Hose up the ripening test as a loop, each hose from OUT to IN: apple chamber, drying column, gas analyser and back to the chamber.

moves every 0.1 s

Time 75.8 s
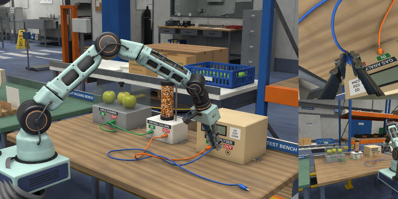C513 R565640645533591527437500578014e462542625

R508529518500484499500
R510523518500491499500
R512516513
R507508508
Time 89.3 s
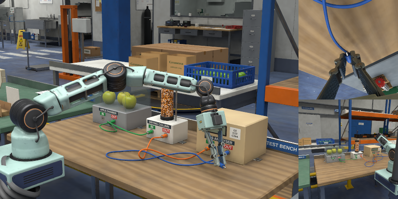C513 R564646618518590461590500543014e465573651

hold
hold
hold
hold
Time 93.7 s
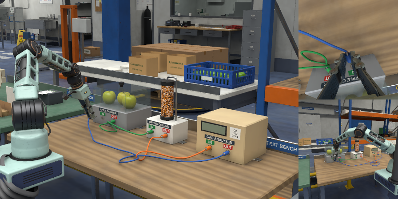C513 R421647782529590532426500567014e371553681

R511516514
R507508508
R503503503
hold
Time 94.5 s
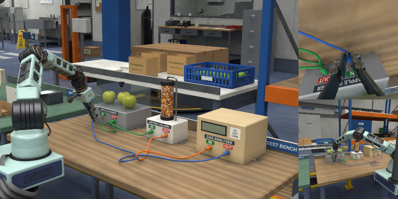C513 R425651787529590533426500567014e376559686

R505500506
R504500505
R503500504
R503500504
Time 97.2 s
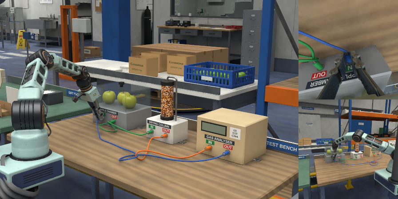C513 R430651793530590533426500567014e381565689

R500499500500500500518
R500499500
hold
hold
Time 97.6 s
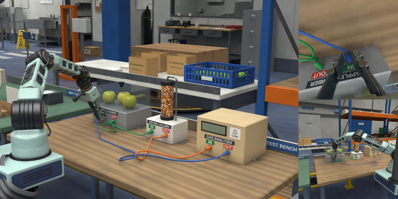C513 R430650793530589533426500567033e381565689

hold
hold
R499498499
R496489496
R492477491e489484491
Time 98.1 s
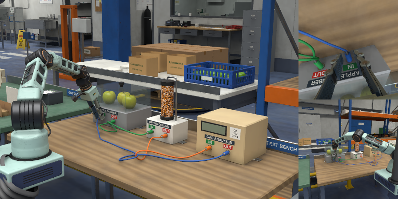C513 R429649792530589533426500567032e381563688

R487468485
R483464481499500500540
R478465476499500500540
R475467471500500500540
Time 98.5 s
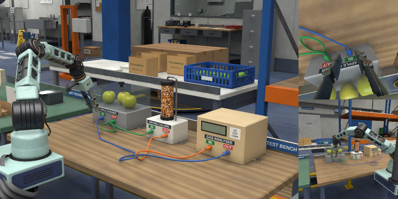C513 R422634784529590533425500566046e373550680

R472470469500500500540
R473473469499501500540
R473476471499501500540
R476478473499500500540
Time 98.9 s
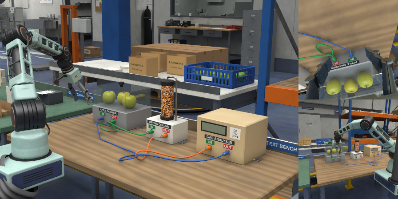C513 R410622771529589534425499567102e365537665

R481482478499500500536
R485486482e490490482
R491493490e492496491
Re497499499
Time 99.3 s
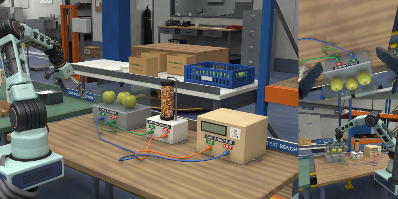C513 R403615763529589534425499567138e361531657

hold
hold
hold
hold
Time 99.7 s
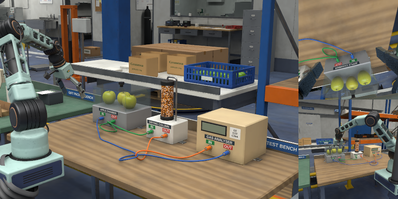C513 R403616763529590533425500567138e361531657

hold
hold
hold
hold
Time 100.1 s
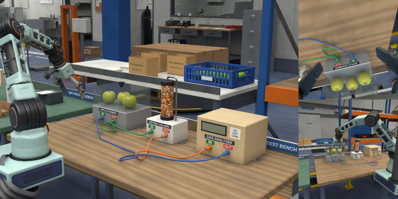C513 R403616763529590533425500567138e361531657

hold
hold
hold
hold
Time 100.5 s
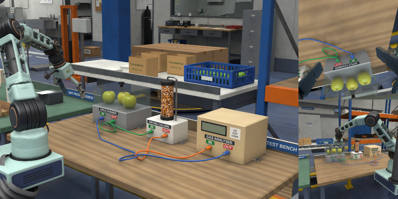C513 R403616763529590533425500567138e361531657

done
